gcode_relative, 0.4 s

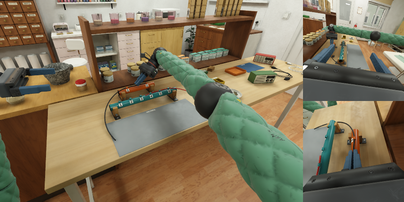R 868 339 929, -62 47 -63, 60 80 1, 3. L 490 498 1111, 61 -79 -7, -79 -61 -5, 110. Camera 146 34 1340, 79 24 -57, 29 -96 0

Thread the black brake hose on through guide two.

T1 G91 G1 X-6.4 Y3.8 Z0.0 A-0.1 B-0.6 C0.0 S0.1
